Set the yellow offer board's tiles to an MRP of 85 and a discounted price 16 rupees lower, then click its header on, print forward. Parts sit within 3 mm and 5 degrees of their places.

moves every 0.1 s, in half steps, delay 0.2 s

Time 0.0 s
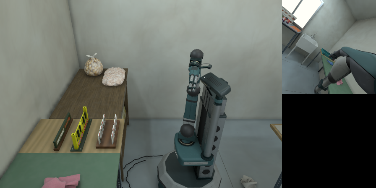C531 R573649508488588454468452418096t515488623i521606624m504606625e597698593

hold
R500498500
R500492500e500492500
R500484500e500484502
R500476500e500474502
R500468500e500468502
R500462500e500460502
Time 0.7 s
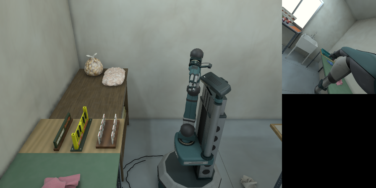C531 R573647508488588454468452418096t515488623i521606624m504606625e597696593

R500454500e500456498
R500448500e497454490
R500444500e494452483
R500452500e497456492
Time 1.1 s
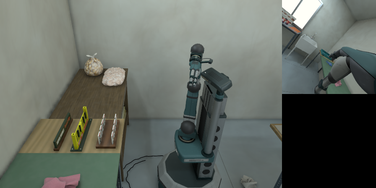C531 R573639508488588454468452418096t515488623i521606624m504606625e597689592

R500458500e500458500
R500458502e500458502
R500456500e500456500
R500456500e500456500
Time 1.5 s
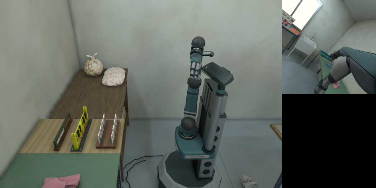C531 R573629508488588454468452418096t515488623i521606624m504606625e596679590

R500458500e500458502
R500456500e500458500
R500458500e500458502
R500456500e500458498
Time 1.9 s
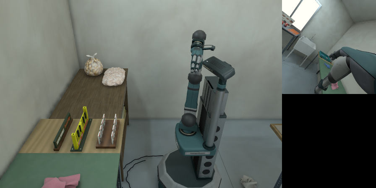C531 R573620508488588454468452418096t515488623i521606624m504606625e596670590

R500456500e500458500
R500458500e500456504
R500456500e500456502
R500456502e500456502
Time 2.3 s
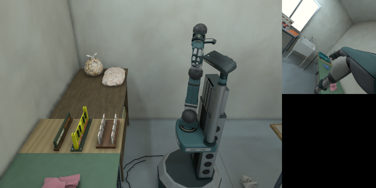C531 R573612508488588454468452418096t515488623i521606624m504606625e596661590

R500456500e500456500
R500458500e500458502
R500456500e500458498
R500458500e500458502
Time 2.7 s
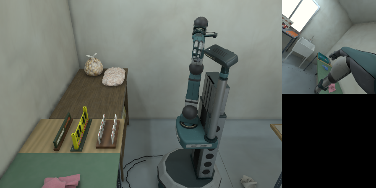C531 R573602508488588454468452418096t515488623i521606624m504606625e596652590

R500458500e500458502
R500458500e500458500
R500456500e500458498
R500458500e500458502
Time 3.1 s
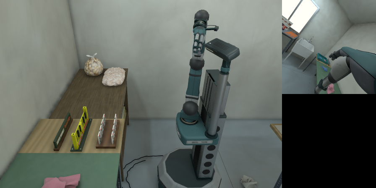C531 R573593508488588454468452418096t515488623i521606624m504606625e596643590

R500458500e500458502
R500456500e500458500
R500458500e500458502
R500460500e500458504
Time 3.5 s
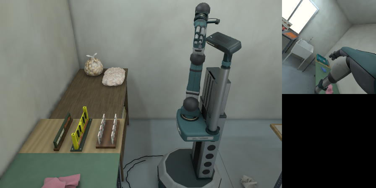C531 R573584508488588454468452418096t515488623i521606624m504606625e596634590

R500458502e500458502
R500458500e500458504
R500464500e503458512
R500470500e506462517
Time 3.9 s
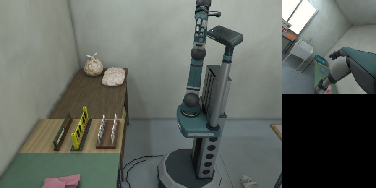C531 R573575508488588454468452418096t515488623i521606624m504606625e596625590

R500478502e503474512
R500486500e500486502
hold
hold
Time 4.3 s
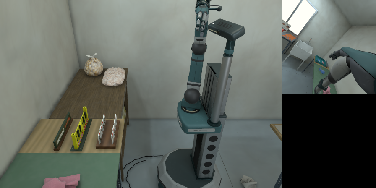C531 R573569508488588454468452418096t515488623i521606624m504606625e597617593

hold
B501500502
B502500508
B504500517
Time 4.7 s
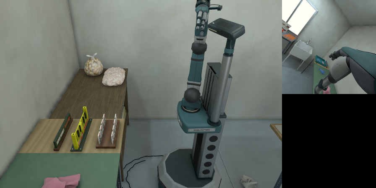C531 R573568508488588454468452418096t515488623i521606624m504606625e597617593

B506500526
B509500534
B511500542
B513501550
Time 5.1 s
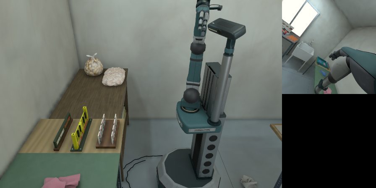C531 R575568506490588453473452416096t515488623i521606624m504606625e595617592

B514501557
B516501563
B517501567
B519501573
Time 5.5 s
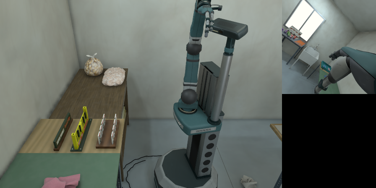C531 R580568502497588452485452413096t515488623i521606624m504606625e588617590

R502500500 B520501578
B521502582
B521502584
R502500500500500500500 B522502585
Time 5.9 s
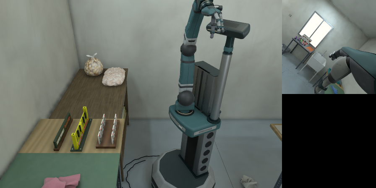C531 R588568498506588452502452412096t515488623i521606624m504606625e578617585

B522502585
B522502586
R500498500 B522502585
B521502583
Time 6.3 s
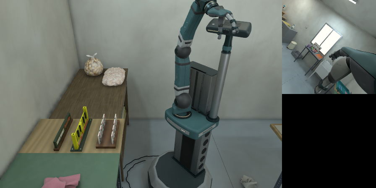C531 R599568494518588456524452415096t515488623i521606624m504606625e567617576

B520502580
B520502577
B519502572
B518502567
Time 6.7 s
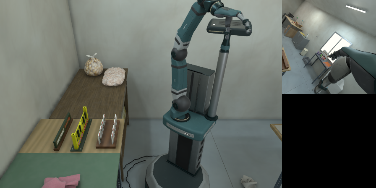C531 R612568494529588462546452425096t515488623i521606624m504606625e560617566

B516501561
B514501556
B512501549
B510501542
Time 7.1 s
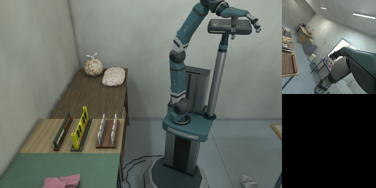C531 R620568496536588468559452435096t515488623i521606624m504606625e556617555

R500500500 B508501534
B506501526
R498500500 B505501517
B502501509
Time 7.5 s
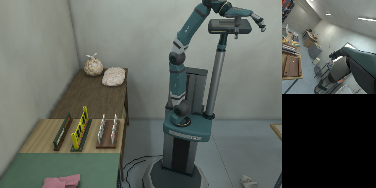C531 R625568498539588473566452442096t515488623i521606624m504606625e554617549

hold
hold
hold
hold
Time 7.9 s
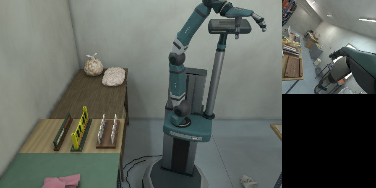C531 R626568498540588474567452444096t515488623i521606624m504606625e554617548

R510512477500506500500t500508501i500493501m500492500 B500500500
R517526452500510502500t500512501i500488501m500488500
R522540425500516504500t500512501i500486501m500488500
R519546410502520504500t500512500i500489500m500488500
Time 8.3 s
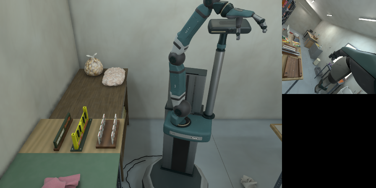C531 R627569497540588473567452443096t515489624i521604625m504605625e554617548

R508552405502522504500t500512500i500489500m500488500
R500556401500522504500t500512500i500489500m500488500
R488556403500522504500t500513500i500489500m500488500
R478556404500524504500t500511500i500489500m500488500
